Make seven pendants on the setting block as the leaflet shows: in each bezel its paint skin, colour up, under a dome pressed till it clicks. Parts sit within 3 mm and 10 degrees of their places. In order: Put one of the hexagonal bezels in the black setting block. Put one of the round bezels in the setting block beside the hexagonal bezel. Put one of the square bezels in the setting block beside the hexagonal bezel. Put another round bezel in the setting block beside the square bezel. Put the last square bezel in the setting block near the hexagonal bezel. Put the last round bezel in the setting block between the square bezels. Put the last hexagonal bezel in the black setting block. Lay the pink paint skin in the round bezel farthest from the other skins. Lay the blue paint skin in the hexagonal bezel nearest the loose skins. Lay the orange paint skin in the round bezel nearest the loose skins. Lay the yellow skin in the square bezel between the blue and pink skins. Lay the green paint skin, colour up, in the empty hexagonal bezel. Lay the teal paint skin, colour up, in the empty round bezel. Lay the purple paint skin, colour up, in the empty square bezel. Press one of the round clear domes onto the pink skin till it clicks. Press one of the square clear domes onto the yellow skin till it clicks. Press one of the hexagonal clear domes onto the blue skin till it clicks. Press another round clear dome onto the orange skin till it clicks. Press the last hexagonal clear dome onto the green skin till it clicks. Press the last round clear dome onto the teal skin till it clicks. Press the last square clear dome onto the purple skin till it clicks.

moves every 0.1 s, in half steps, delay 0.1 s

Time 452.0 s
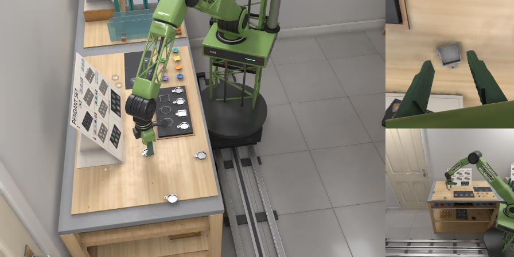C549 R443831515500600500542500409052e484696596

R499538501
R500524500
R500510500
hold
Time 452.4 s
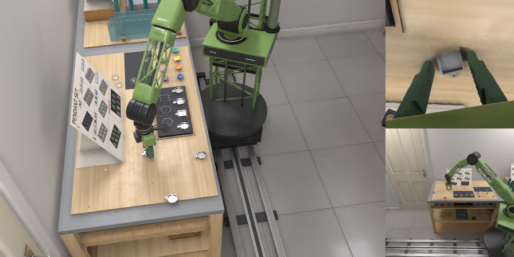C549 R443838515500600500543500410052e482699593

R500500500
R500500500500500500481
hold
R500500500
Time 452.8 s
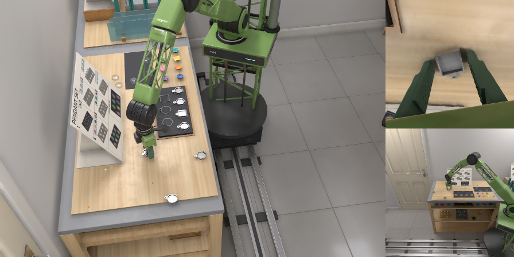C549 R443838515500600500543500410050e482699593

hold
hold
hold
R500486500
R500470503
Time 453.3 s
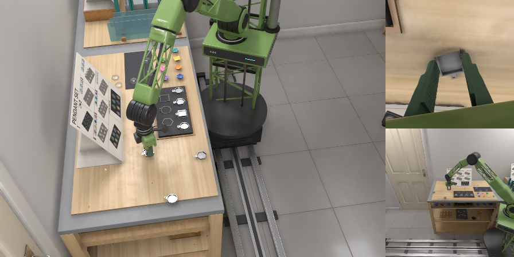C549 R443838515500600500543500410035e482699593

R502452514500502500500
R504444529500504500500
R510452561500508500500
R514466590500510500500
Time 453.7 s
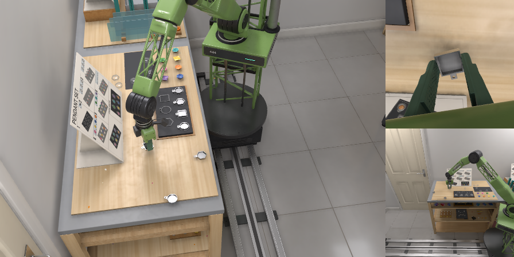C549 R443829518500600500541500409035e484693598

R515482603500512500500
R516494607501512499500
R516500607501512499500
R516500607501512499500
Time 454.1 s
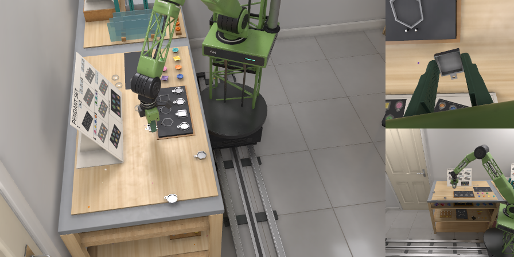C549 R447824540500600500533500406035e487680612

R516500607503512500500
R514500608501512501500
R516502607500512500500
R516506607501512499500
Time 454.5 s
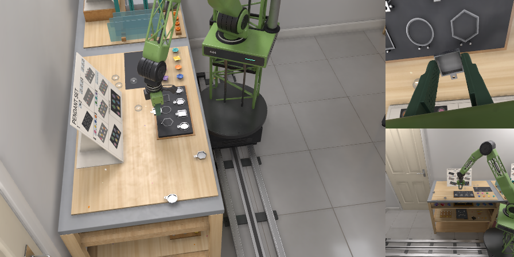C549 R451824564499600500524500403035e489670624

R515516603501512499500
R515520594501512499500
R511518571501510499500
R505514544501506501500
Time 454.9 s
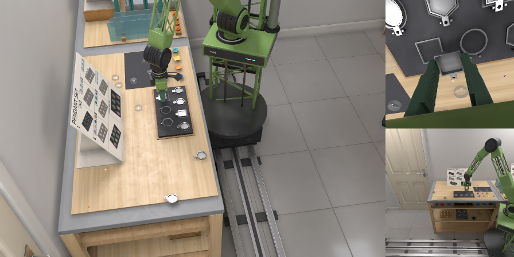C549 R456827586500600499515499401035e489664634

R502508520
hold
R500500500501500499500
hold
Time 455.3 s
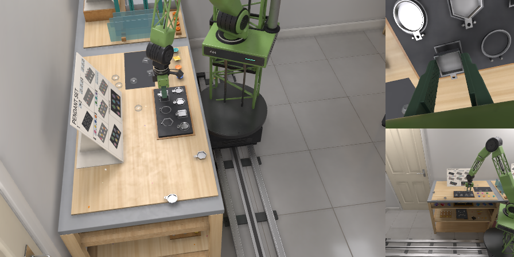C549 R457829592499600500512500401035e488664636

hold
R500516500
R499530499
R499528499
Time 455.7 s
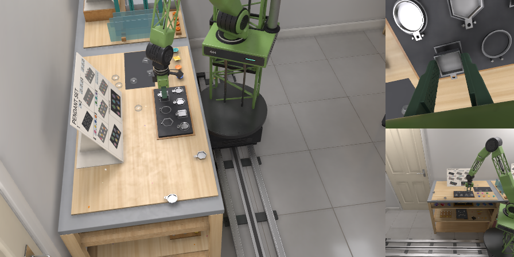C549 R457831592500600500512500401035e487664635

R500516500500500500506
R500508500
hold
hold
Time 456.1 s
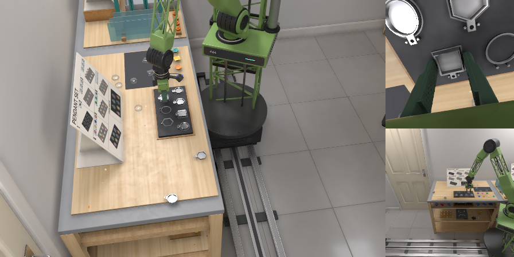C549 R457835592500600500512500401041e485667632

hold
hold
R501486501
R502472496500500500514
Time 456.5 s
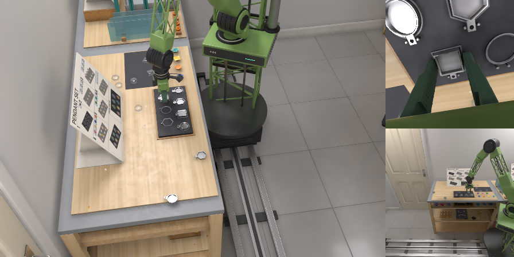C549 R457835592500600501512501401041e485667631

R502458479499502501500
R505454455
R511464423500504500500
R512482397500508500500
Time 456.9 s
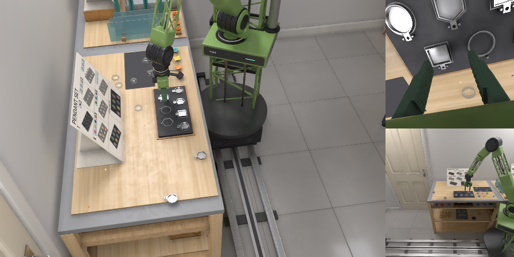C549 R457826585500600500511500401055e490663635

R514496387500508500500
R514498387499508499500
R514500385499508499500
R514502385500506500500
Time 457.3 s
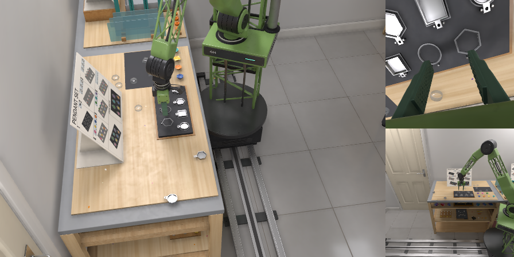C549 R459824560500600500505500400055e493669624

R516502386499506501500
R513502386499508501500
R513500386497508500500
R513502386499508499500
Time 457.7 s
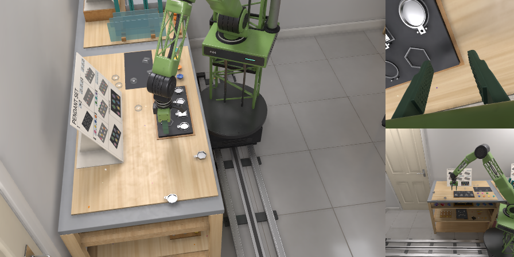C549 R462824534500600501499501400055e495678610

R514500387500508500500
R514502387499506501500
R514500387497506500500
R513500386497508500500
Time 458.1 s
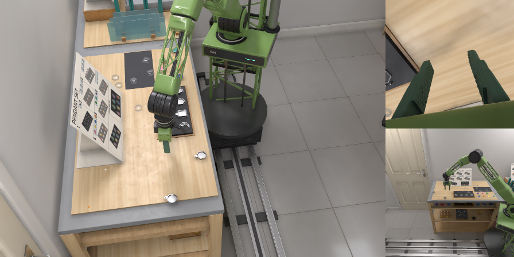C549 R464824509500600501494501400055e497689596

R513502386499508501500
R516502386500508500500
R514506387499508499500
R514510387497506500500
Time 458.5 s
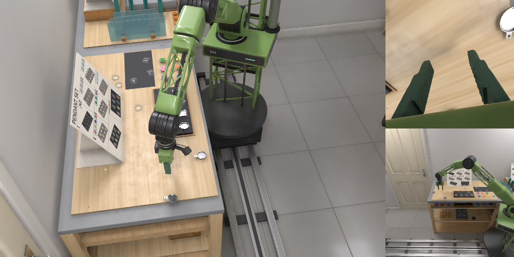C549 R466824483500600501487501401055e499705582

R514518390499506501500
R512528400499508501500
R506528427
R505518455497502500500
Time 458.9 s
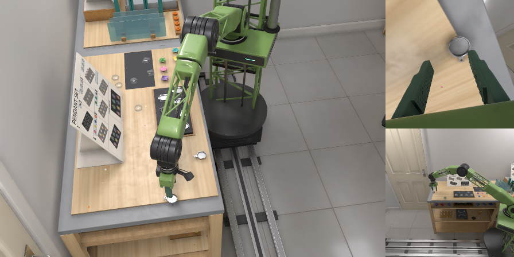C549 R468829461500600501482501402055e500726567

R502510479
R500506494500502500500
hold
hold
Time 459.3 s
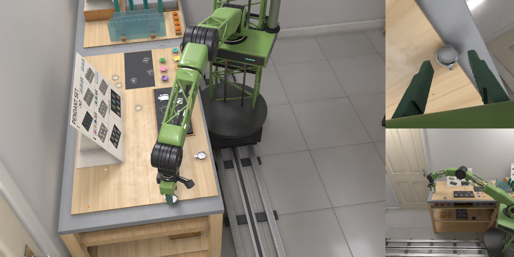C549 R469831456500600500481500402055e500734563

R498516504
R497534508500502500500
R498536507
R500524503500502500500
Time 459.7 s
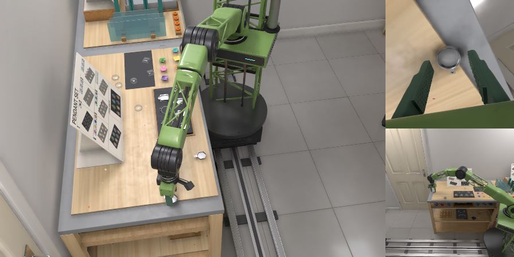C549 R468836458500600500480500402055e499735562

R500512500
hold
hold
R500500500500500500481
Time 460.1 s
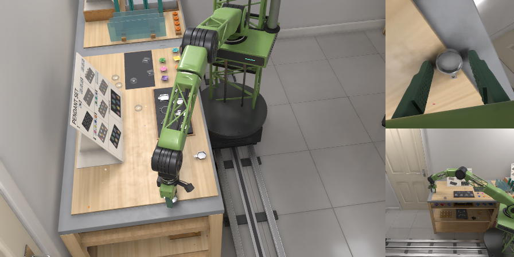C549 R468838458500600500479500402055e499736562

hold
hold
hold
hold
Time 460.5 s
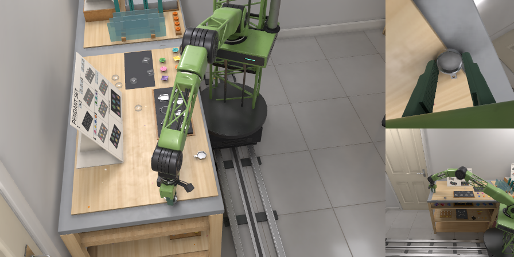C549 R468838458500600500479500402038e499736562

hold
R500486500
R500470503
R498450518
R495440539500498500500
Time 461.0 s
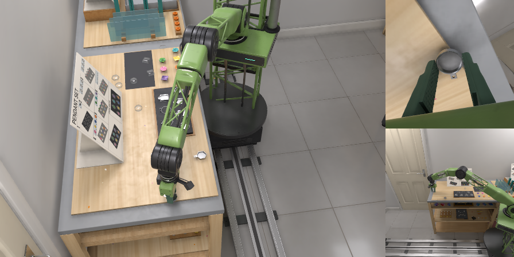C549 R468834458500600500479500402038e499734563

R491450573500494500500
R489470601500490500500
R487486617500490500500
R486494621500490500500
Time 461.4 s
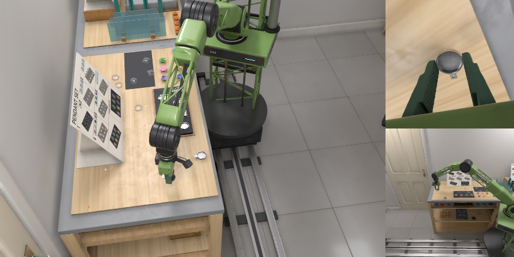C549 R467824477500600500484499401038e499715574

R484500620501490499500
R486500621501490499500
R486500621503490500500
R486498621501490501500
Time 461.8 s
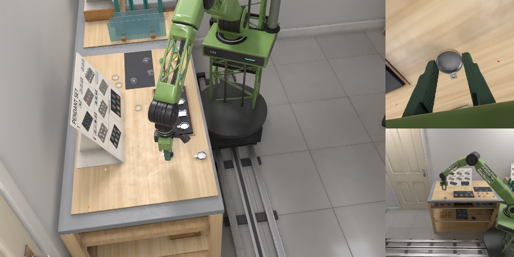C549 R465825504500600499492499400038e498695590

R486500618500490500500
R486498621501490499500
R486500621503490500500
R484500620503490500500
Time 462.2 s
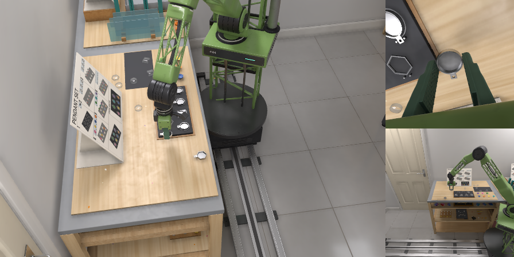C549 R462824531500600499500499400038e496682605

R484502620501490499500
R484504620501490499500
R486510615501490501500
R488520606501490501500
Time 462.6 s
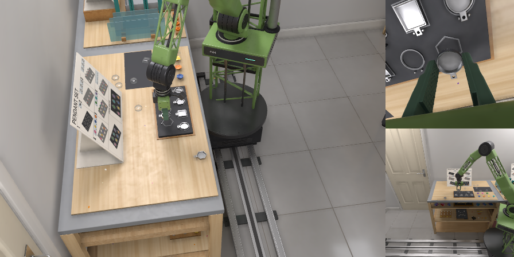C549 R460825558500600499508499400038e494672619

R490520579501494499500
R493514549501496499500
R496508522
hold
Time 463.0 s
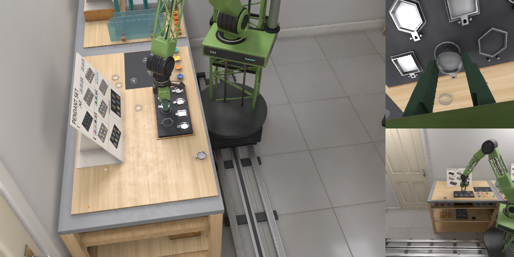C549 R459829573500600499513499401038e491668626

hold
hold
R501514501
R503528500
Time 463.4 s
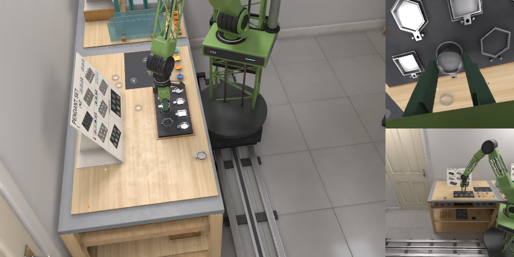C549 R459829573500600500513500401038e491668626

R501528499
R500518500500500500506
hold
R499504499
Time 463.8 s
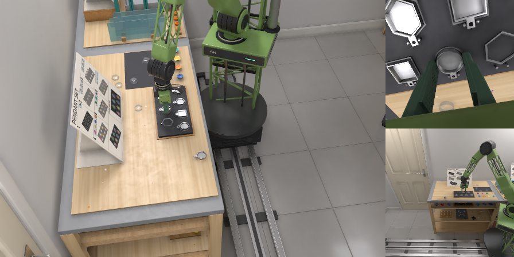C549 R459835573500600500513500401042e489671623

hold
R500500500
hold
hold
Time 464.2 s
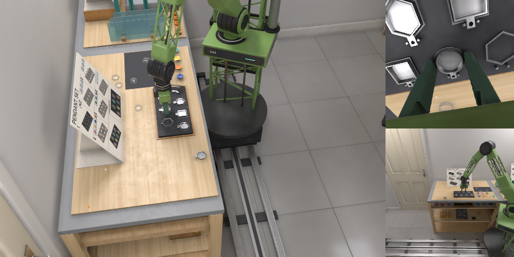C549 R459835573500600500513500401044e489671622

hold
R500486500
R502472496500500500509
R512458481
R526454457
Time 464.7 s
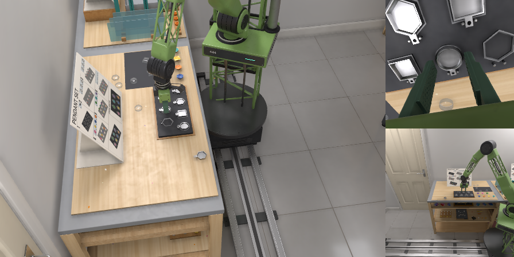C549 R459832573500600500513500401046e490670624

R546466431500498500500
R558484409
R563498397500498500500
R564498398500498500500
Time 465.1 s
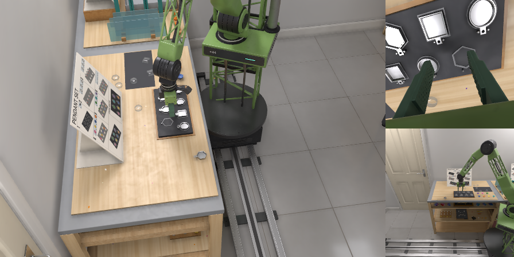C549 R468824558500600500513500401053e498669621

R564500398500498500500
R564502398
R564504398499496499500
R563508400
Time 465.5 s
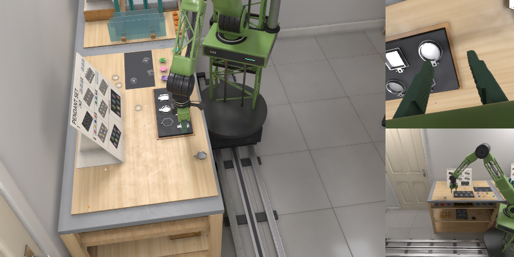C549 R481824535500600501515501401053e507676608

R561518404
R558528412499498501500
R543528434
R525520459
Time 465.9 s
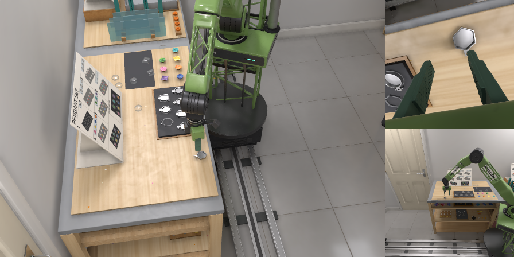C549 R494828513500600501517501401053e514685594

R509508481
hold
hold
hold
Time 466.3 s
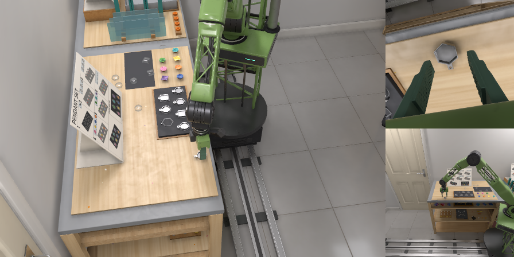C549 R498831507500600500517500402053e516689590

hold
hold
R501518504500498500500
R502536509500496500500
R501536507
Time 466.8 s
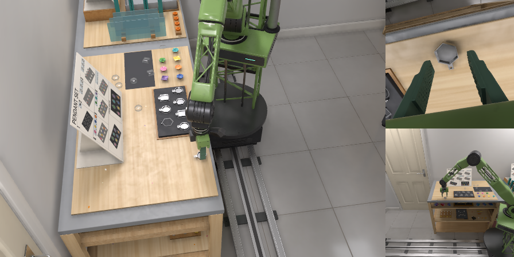C549 R498832508500600500518500402053e516690590

R500524503
R500514503
hold
hold
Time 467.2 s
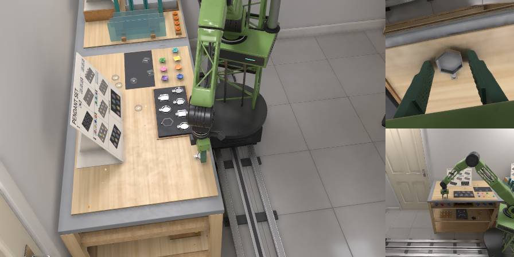C549 R498838509500600500519500402053e516692588

R500500500500498500481
hold
hold
hold
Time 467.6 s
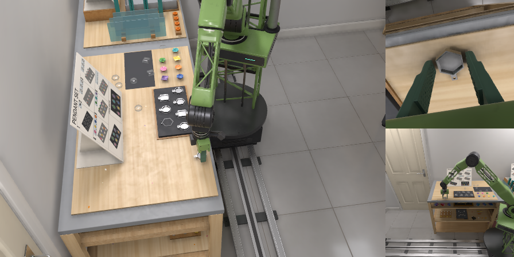C549 R498838509500600500520500402042e515692588

hold
hold
R500486500
R499470501
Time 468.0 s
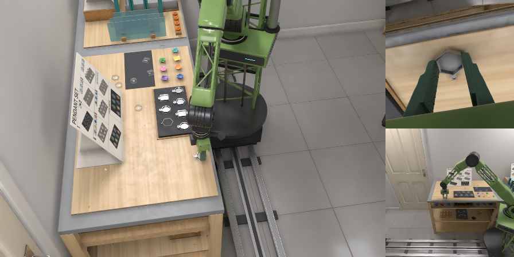C549 R498838509500600500520500402036e515692588

R489450512500502500500
R477442526
R455450552500502500500
R437468573500504500500
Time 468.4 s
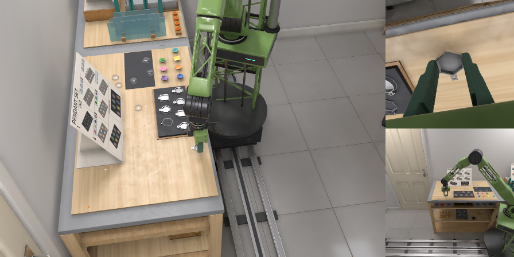C549 R494827513500600500519500402036e515686594

R425486584501504499500
R425496587501504499500
R425504587500504500500
R426504588500504500500
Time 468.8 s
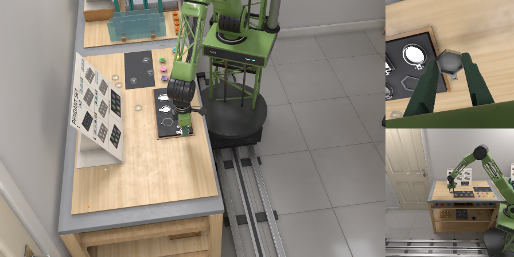C549 R478825533500600500516500401036e506678606

R428514584
R432520577501504501500
R450520558
R468514537
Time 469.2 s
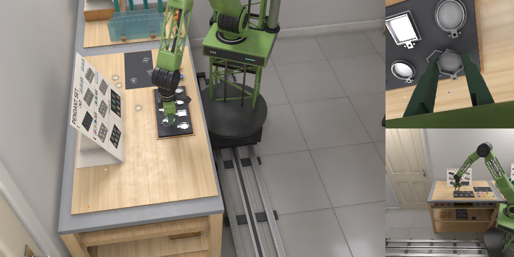C549 R464828551500600500513500401036e496674615

R485508516
hold
hold
hold
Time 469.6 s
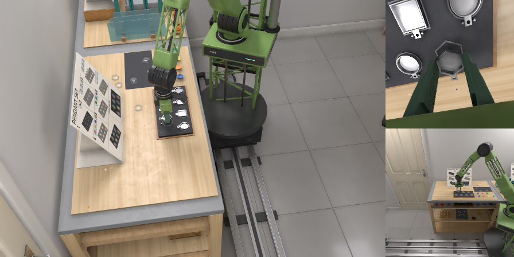C549 R461829554500600500513500401036e493674616

R500516500
R501530499500502500500
R501530499
R501516501500500500505
